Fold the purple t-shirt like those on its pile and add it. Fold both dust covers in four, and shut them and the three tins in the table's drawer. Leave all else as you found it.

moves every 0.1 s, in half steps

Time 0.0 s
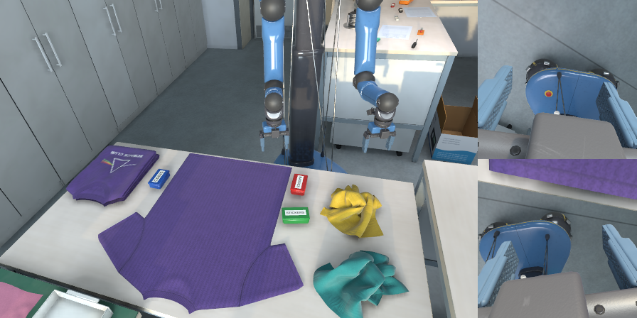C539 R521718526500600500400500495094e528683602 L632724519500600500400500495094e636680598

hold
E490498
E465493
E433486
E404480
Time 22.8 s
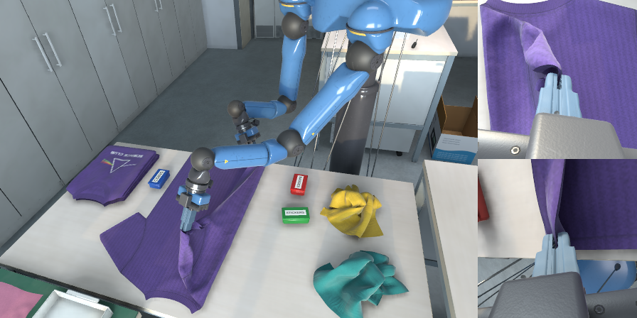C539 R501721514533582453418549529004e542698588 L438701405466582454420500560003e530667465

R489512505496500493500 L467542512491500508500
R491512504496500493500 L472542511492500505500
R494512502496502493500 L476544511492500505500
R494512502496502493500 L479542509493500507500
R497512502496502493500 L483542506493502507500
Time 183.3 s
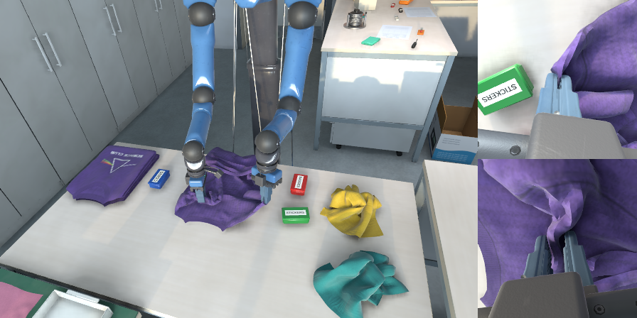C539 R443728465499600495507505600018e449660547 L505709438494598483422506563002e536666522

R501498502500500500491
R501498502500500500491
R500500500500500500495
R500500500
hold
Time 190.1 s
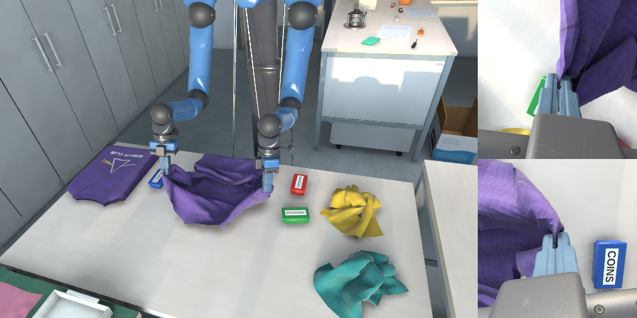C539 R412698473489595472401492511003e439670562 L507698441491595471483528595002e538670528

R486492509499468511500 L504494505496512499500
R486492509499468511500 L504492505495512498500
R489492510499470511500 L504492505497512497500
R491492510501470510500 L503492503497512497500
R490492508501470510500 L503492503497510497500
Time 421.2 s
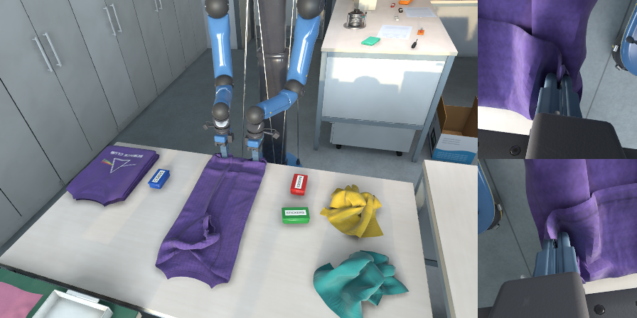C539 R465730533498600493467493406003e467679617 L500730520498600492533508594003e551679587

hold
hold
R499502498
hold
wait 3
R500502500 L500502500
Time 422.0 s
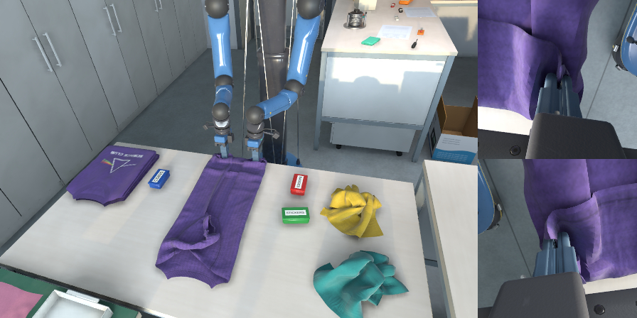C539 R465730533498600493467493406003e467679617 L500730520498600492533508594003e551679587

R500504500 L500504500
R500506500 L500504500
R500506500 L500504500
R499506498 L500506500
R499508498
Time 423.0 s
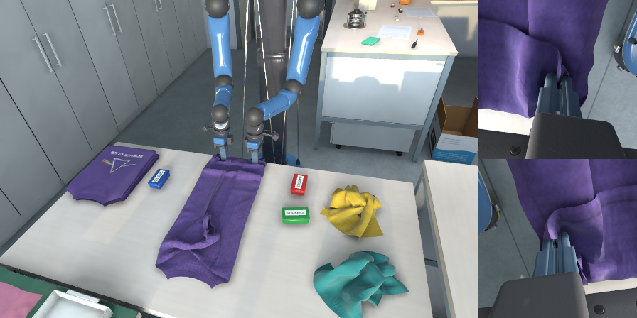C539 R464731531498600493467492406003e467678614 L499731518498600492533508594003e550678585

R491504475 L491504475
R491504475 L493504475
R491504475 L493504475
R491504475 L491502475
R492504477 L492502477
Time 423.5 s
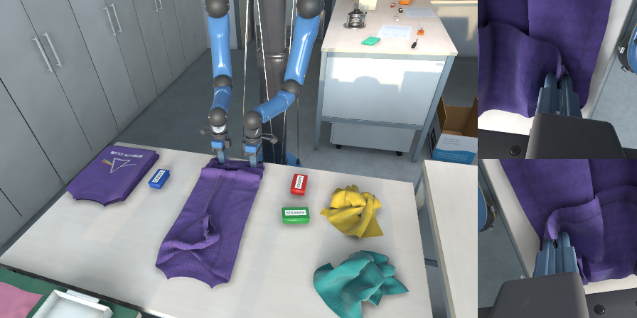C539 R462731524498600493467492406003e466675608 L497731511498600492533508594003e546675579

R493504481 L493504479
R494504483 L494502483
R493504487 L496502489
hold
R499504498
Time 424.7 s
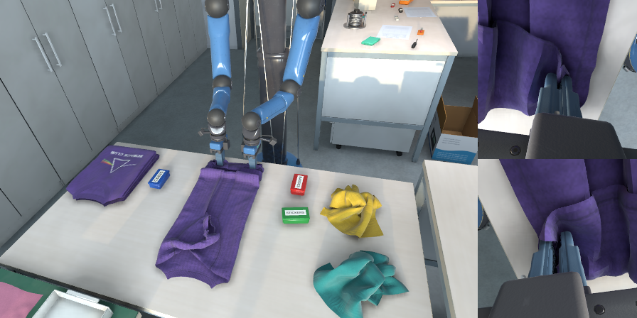C539 R460730521497600493467492406010e466674605 L496730508498600493533507594003e545674577

R499484498 L501490504
R500486500500500500513 L501490504500500500521
R499490498 L501492504
R499494496 L501496504
R499496496 L501498504
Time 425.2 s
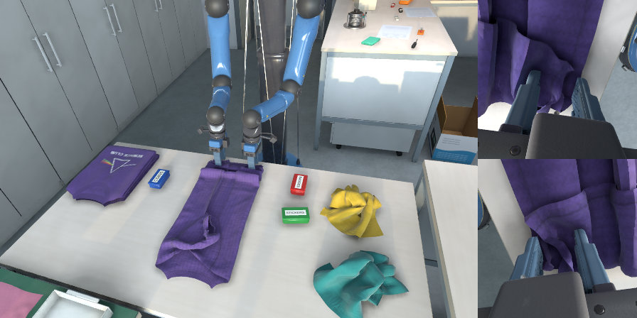C539 R460727520497600493467492406037e466673604 L497727509498600493533507594037e545674577

R499498496
R499500498 L501500504
R500502500
R500506500 L501504502
R500510500 L500508500
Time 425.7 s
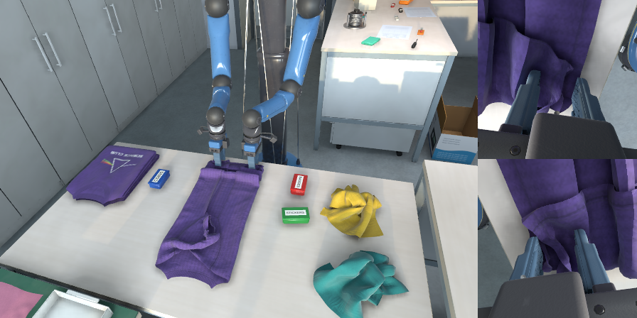C539 R460727519497600493467492406037e465673603 L497728510498600493533507594037e546674578

R500516500 L500512500
R500518500 L500512500
L500508500
R500504500
hold
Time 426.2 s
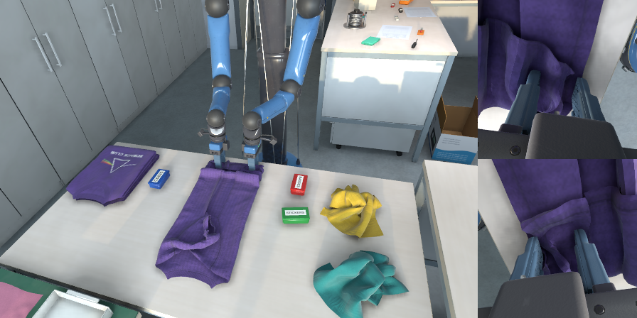C539 R460730519497600493467492406037e465673603 L497730510498600493533507594037e546674578

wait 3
R501502502
hold
R500504500 L500502500
R500508500 L500506500
L500508500
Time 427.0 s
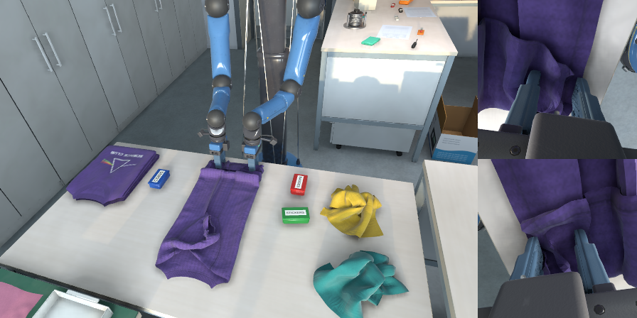C539 R460730519497600492467492406037e465673603 L497731510498600493533507594037e546674578

R501508502 L499508498
L499508498
R500504500 L500508500
R500506500
R500508500502500499495 L500506500500500500494
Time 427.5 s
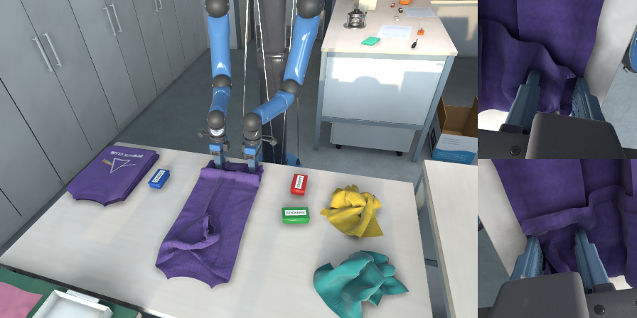C539 R460731519497600493467492406037e465673603 L497731510498600492533508594037e546674578

hold
R500508500500500500494 L500508500
R500510500
hold
hold
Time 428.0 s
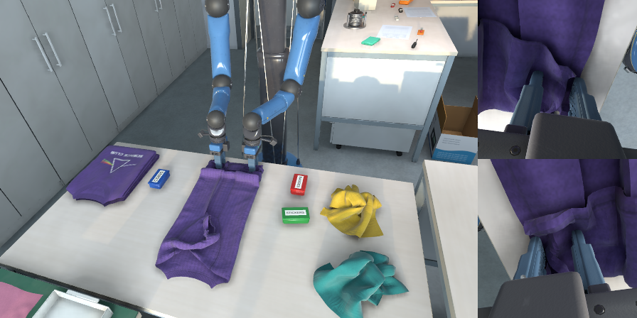C539 R460731519497600492467492406031e465673603 L497731509498600492533509594031e546675578

R500508500502500499496 L500510500502500499496
R499508498
R499510496500500500494 L499508498502500499494
R499510496
R497508497500500500494 L499508498504500499495
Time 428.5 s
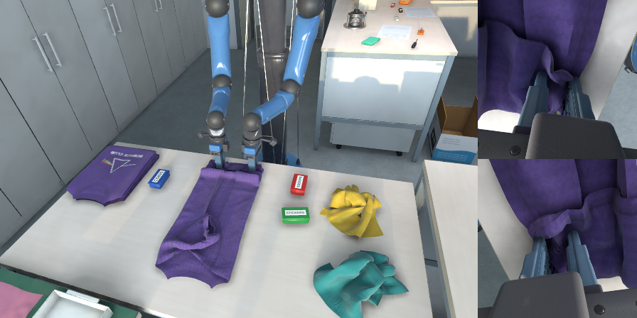C539 R460731519497600492467492406023e465673603 L496731509498600492533509594022e545674578

R496510495 L499508496
R498510494503500501495 L499510496502500499495
R498508494 L498510494
R498508494500500500493 L501508496502500499493
R496510495500500500493 L500510494502500499493
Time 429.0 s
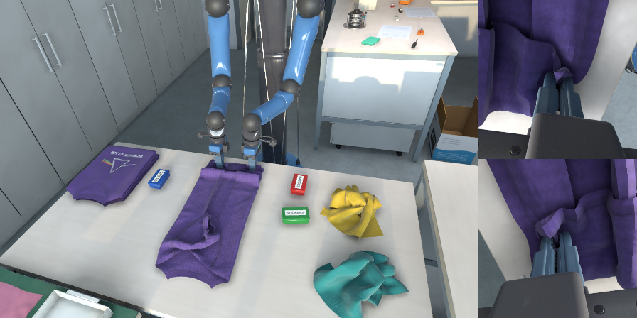C539 R459731517497600492467492406006e465672601 L496731508498600492533508594005e545674577

R496510495 L498510494
R496510495
R495510493 L500510494
L499510492
R498510494 L497510492
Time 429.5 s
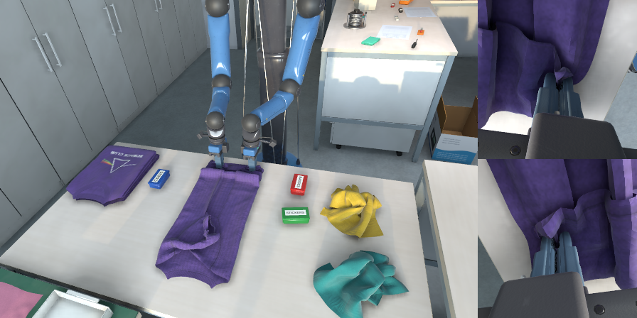C539 R459731517497600493467492406006e465672600 L496731507498600492533508594005e544673575

R497510492 L498510494
L500510494
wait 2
L499508496
R497510497
L499510496
hold
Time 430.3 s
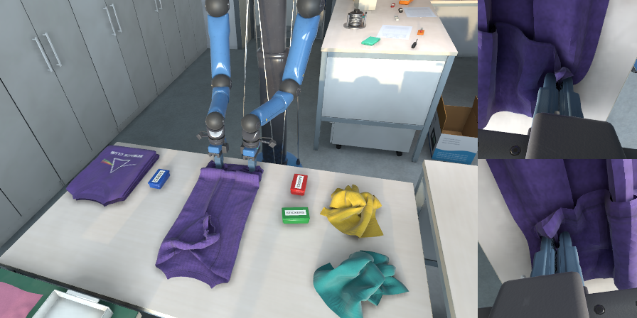C539 R459731516497600493467492406006e465671600 L495731506498600493533508594005e544673575

hold
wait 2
R499502496500500500505
R499500498497500499508
R501502502
R502502506500500500518
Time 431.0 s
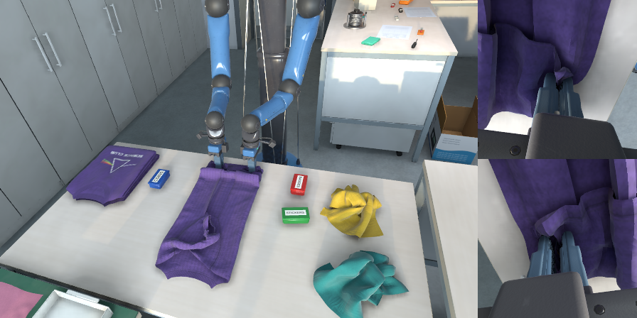C539 R459731516497600491467491406019e465672601 L495731506498600493533508594005e544673575

R503502508 L502510499
R503500509500500500507
R503500508
hold
R500504500
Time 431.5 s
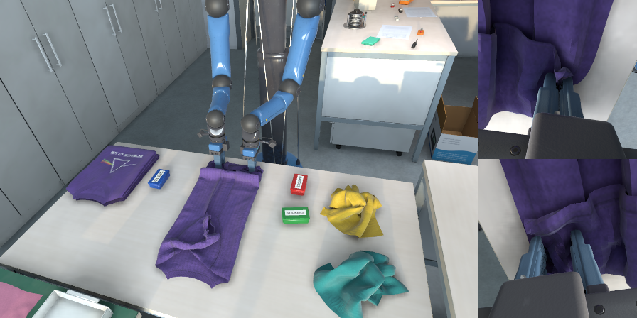C539 R459731518497600491467491406030e465673603 L495731506498600492533508594005e544673575

hold
R500504500
R499506498
hold
hold
R500500500
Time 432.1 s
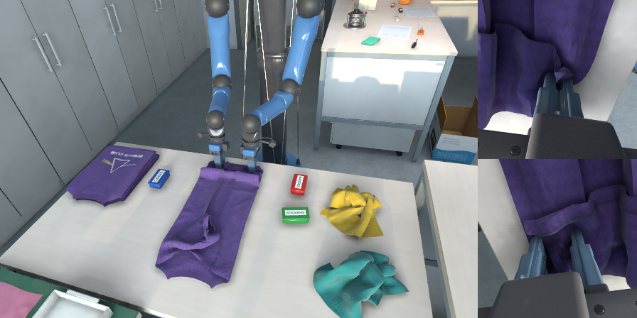C539 R459731518497600491467491406030e465673603 L495731506498600492533508594005e544673575

R500494500500500500503
R502494499
R502498499501500502507
R501500502
R501500502500500500500
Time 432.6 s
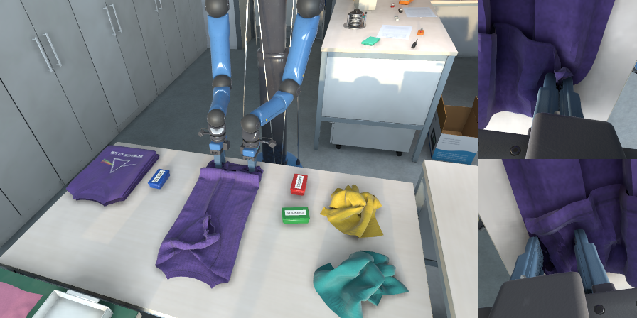C539 R460730519496600491467491406037e466673604 L495731506498600492533508594005e544673575

R501500502
R500502500
R499504498
R499506498
hold
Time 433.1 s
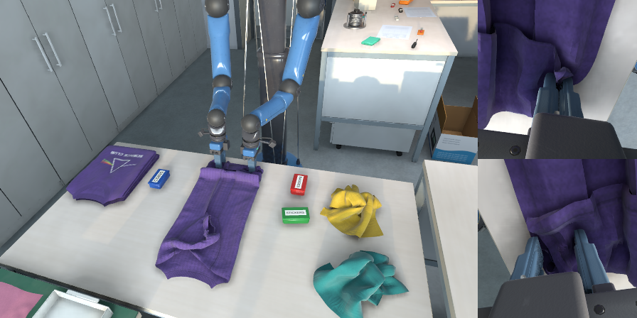C539 R460730519497600491467491406037e466674604 L495731506498600492533508594005e544673575

hold
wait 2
R499504498
R499508498
R499510498
R499510498
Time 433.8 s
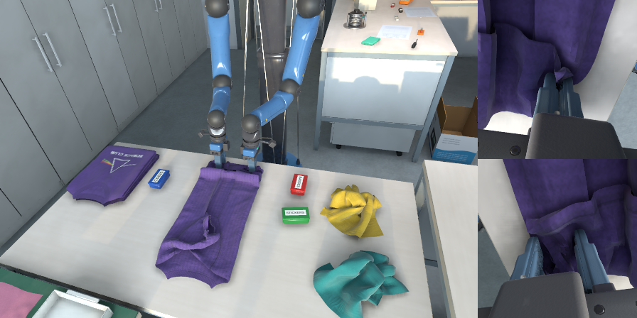C539 R460731519497600491467490406037e466674604 L495731506498600492533508594005e544673575

R499512498
hold
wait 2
R499510498500500500494
hold
hold
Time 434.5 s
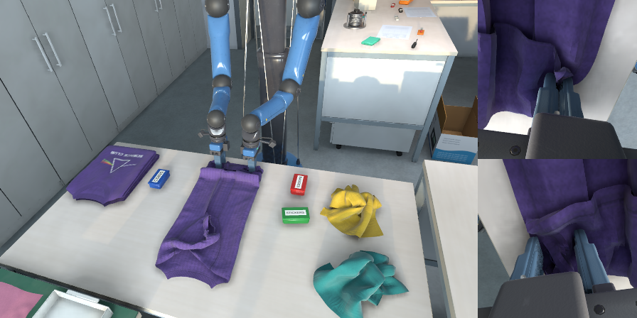C539 R460731519497600491467491406034e465673604 L495731506498600492533508594005e544673575

hold
hold
hold
R499512498500500500496
R499512496
R499510496501500502494
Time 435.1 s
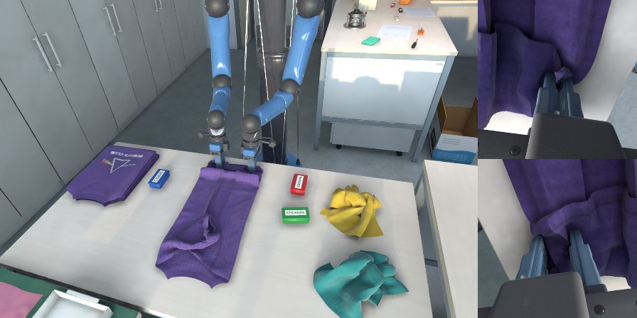C539 R460731519497600490467490406028e465673604 L495731506498600492533508594005e544673575

R498510494
R499510496502500499495
R497510497
R497512497502500499494
R496512495
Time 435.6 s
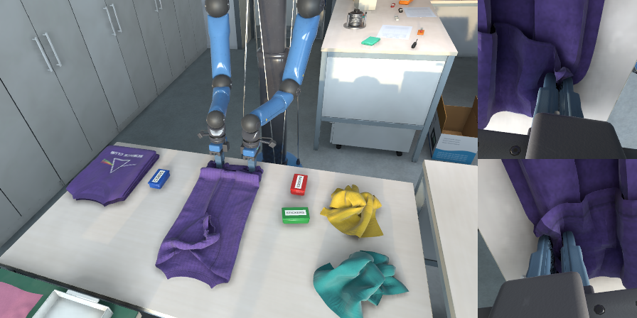C539 R459731518497600491468490406013e465673603 L495731506498600492533508594005e544673575

R499510496501500502494
R499510496501500502494
R499512496
R496510495
R496510495
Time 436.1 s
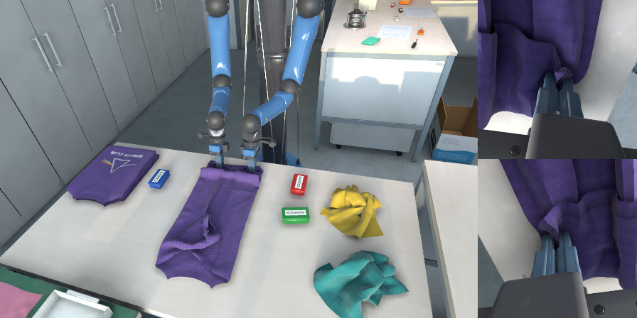C539 R459731517496599491468490406005e465672602 L495731506498600492533508594005e544673575

R497510492
hold
R496510495
hold
R499512496
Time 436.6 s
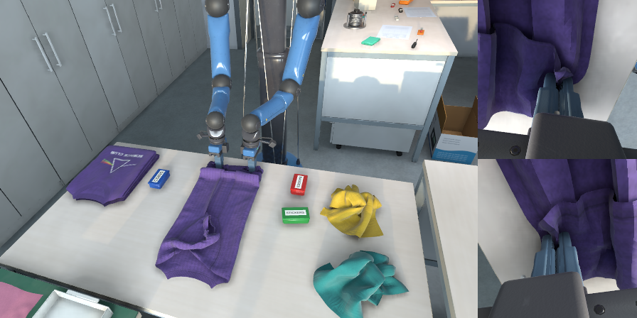C539 R459731516496600491468490406005e465672601 L495731506498600492533508594005e544673575

hold
R499510498
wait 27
R499504503 L503502501500500500500
R500496506499500498500 L503496508
R504490511497502499500 L504488511499500503500
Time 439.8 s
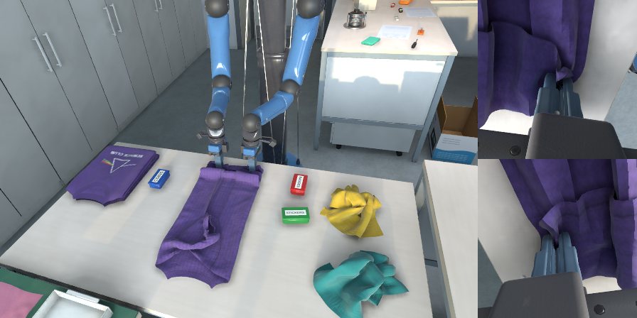C539 R459731517497599490468490406005e465672602 L496731507497600492533508594005e544673576

R506484517496502501500 L506482517
R507482525496500501500 L506482523496500501500
R509484531 L508484529496500501500
R511486537498500501500 L510486535496500501500
R513486542496500501500 L512488540496500501500
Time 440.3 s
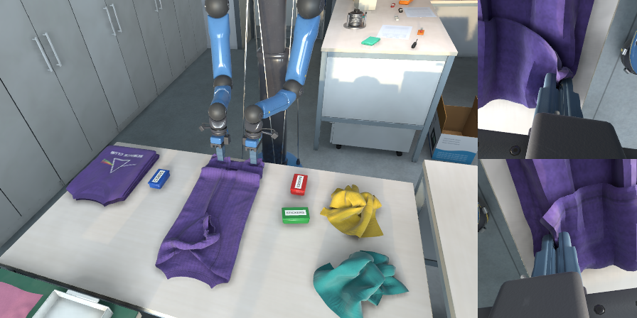C539 R461726525496599487467487407005e466676610 L498726515496599489533512594005e549677583

R515488550496500501500 L515488548494500502500
R517490555496500501500 L517490554494500502500
R517492560496500501500 L517492555496500501500
R516494558496500501500 L517494555496500501500
R517498555494500502500 L517496555494500502500
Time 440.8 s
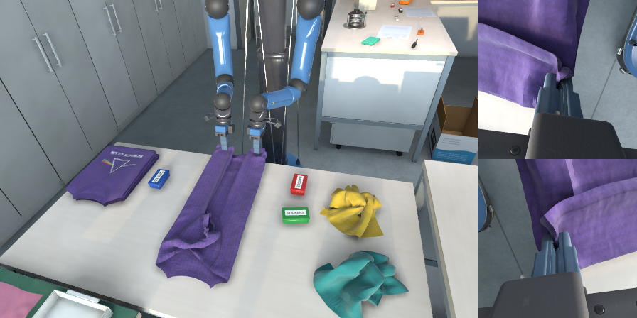C539 R466724540495598483467482407005e468682627 L502723530494598484532518593005e557682596

R517500555494500502500 L517498555492500503500
R516498558494500502500 L517498555492500503500
R518498557492500503500 L517498555494500502500
R517498555492500503500 L517498554494500502500
R517498554494500502500 L517498554492500503500
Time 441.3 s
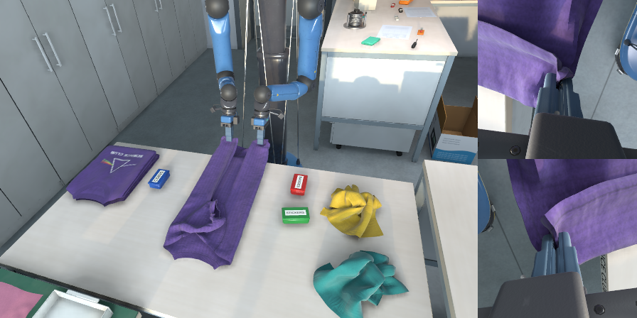C539 R471723556492597476468475409005e467683646 L507723545491597477532525592005e569683610

R514498552494500502500 L516500552492500503500
R513498550494500502500 L515500550494500502500
R515500548494500502500 L515500548494500502500
R513500544494500502500 L514500546494500502500
R513500542496500501500 L512500540496500501500
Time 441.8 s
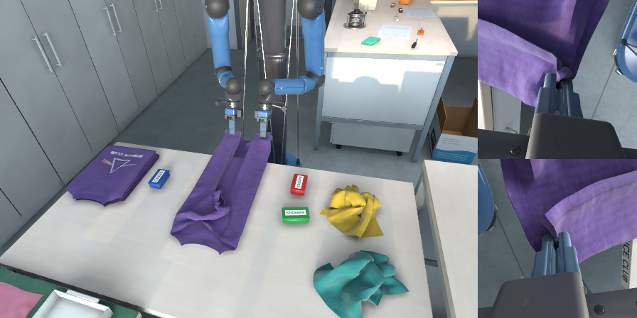C539 R474723569490595471469469410005e464682662 L511723558489595470531531590005e582682618

R513500538496500501500 L511498537496500501500
R509500533496500501500 L509500533
R507500525496500501500 L507500527498500501500
R505500515 L505500515
hold
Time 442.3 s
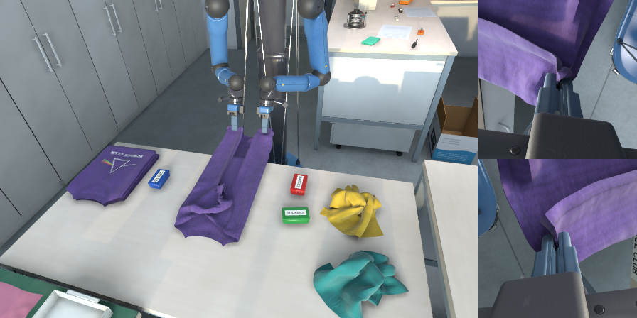C539 R477723576489594468469466411005e460680670 L513723565489594468531533589005e590680620

L500500500
hold
hold
hold
hold
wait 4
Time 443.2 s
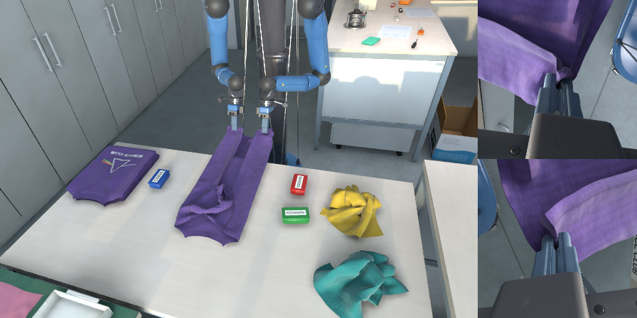C539 R477723576489594468469466411005e460680670 L513723565489594469531533589005e590680620

hold
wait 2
R499486496496500501500 L499486496494500502500
R497472491492500503500 L497472491491500503500
R496464489491500503500 L495464487491500503500
R497460484489500504500 L495460485489500504500
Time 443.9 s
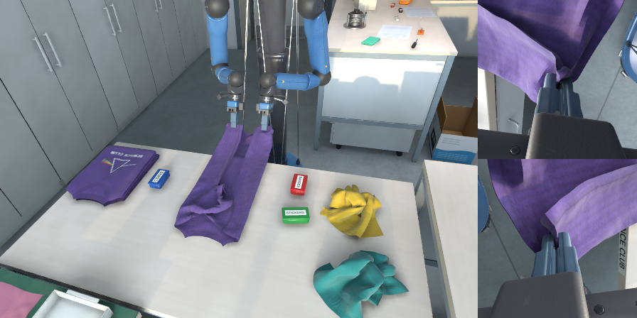C539 R476716574487592463470461413005e459680670 L513716563487592463530540587004e590680620

R495456480487500505500 L493456481486500503500
R495452479487500505500 L492452477486500503500
R493448475487500507500 L491448474487500505500
R492448471489500506500 L489448470487500505500
R489448468489500504500 L490446465487500505500
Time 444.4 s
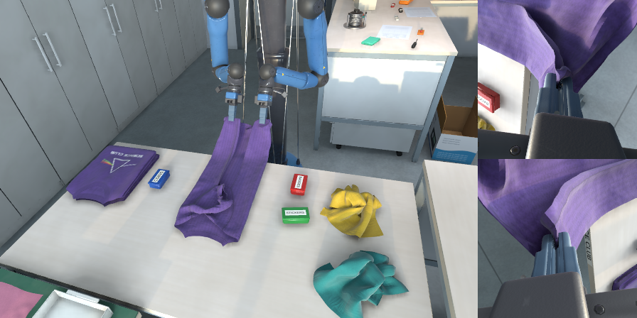C539 R474703567483586452472449419005e460681667 L510702556483586451528552581004e587681619

R489446463487500505500 L489446463489500504500
R489446462489500504500 L489448462489500504500
R486446460489500504500 L488446460489500504500
R486448460 L488448460492500503500
R488452460 L486452460
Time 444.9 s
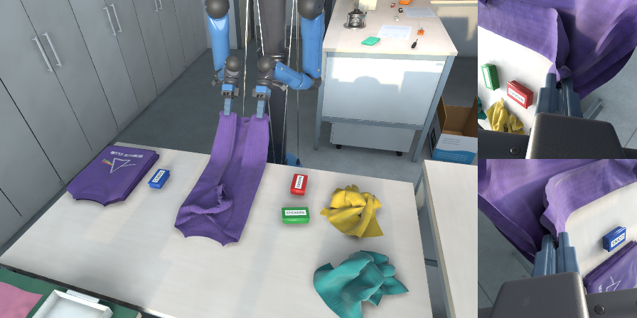C539 R471689557481581445473442423005e465683656 L507689546480581444527559576004e577683614

R488454460 L485454458
R486458460 L485458458
R488462460 L488462460
R489468462 L489468462501500497500
R488472466502500499500 L487472464
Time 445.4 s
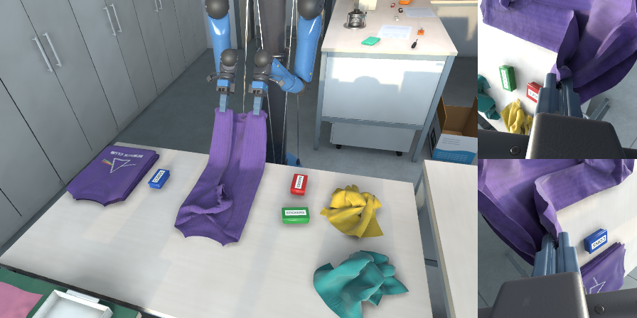C539 R467678545481581445473442423005e469683638 L503677534481581445527558577004e562683604

R489476468504500499500 L488478466504500499500
R492482471 L490482472
R493486475502500499500 L493486475502500499500
R495492487 L495492487
hold
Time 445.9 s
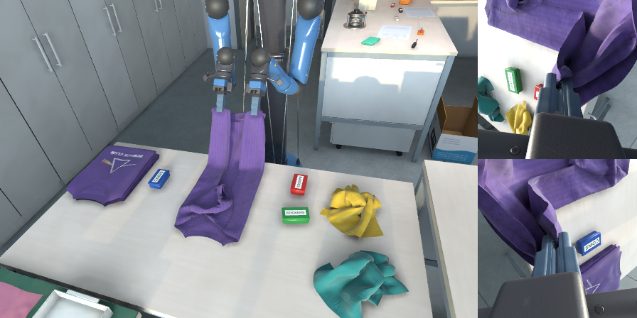C539 R465674539482583447473444422005e470681627 L501674527482583447528556578004e555681597

R501498502 L501498502
hold
hold
hold
hold
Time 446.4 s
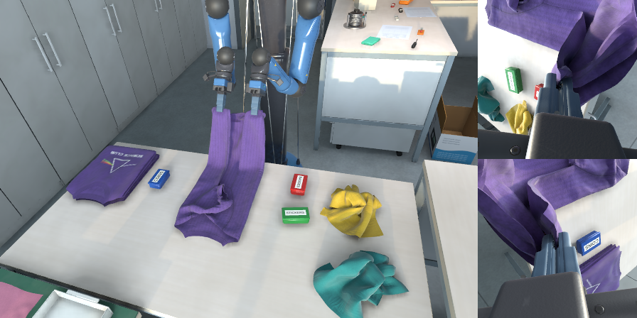C539 R465674539482583447473444422005e470681627 L501674527482582447528557578004e555681597

B501500500
B505500500
B509500500
B514500500
B519501501
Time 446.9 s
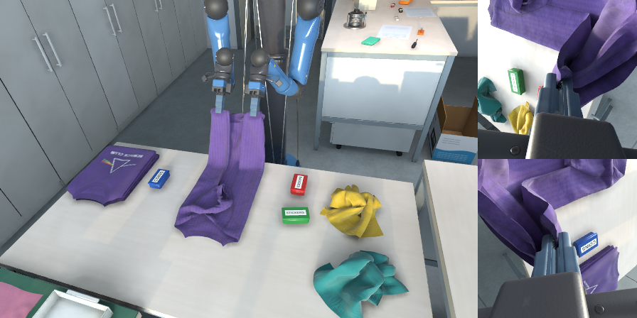C539 R464674535482583447473444422005e468682623 L500674523481582446527557578004e553681593

B524501501
B527501500
B530501500
B533501501
B536500501
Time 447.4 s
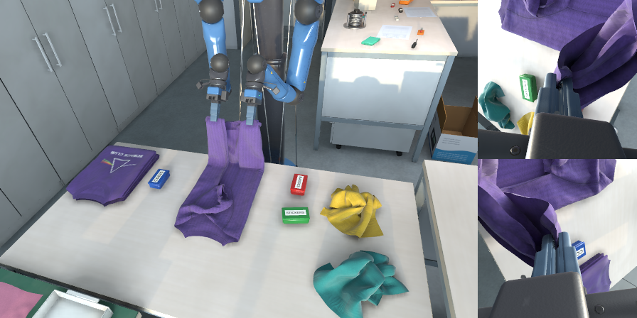C539 R459674519482583447473444422005e464682608 L495674507482582446527557578004e549681578

B537500500
B538501500
B538502501
B538501501
B538501500
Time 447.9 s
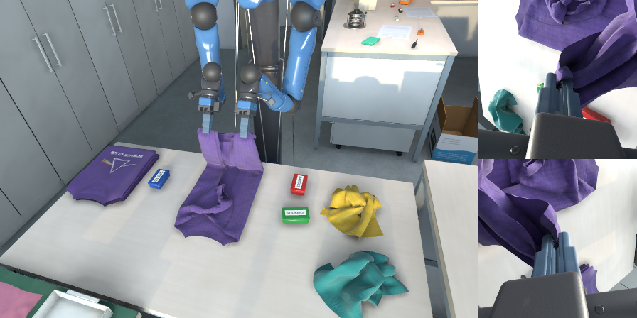C539 R453674498482583447473444422005e457682588 L489674486482582447527557578004e543681558

B536501500
B534501501
B532500501
B529501500
B525501500
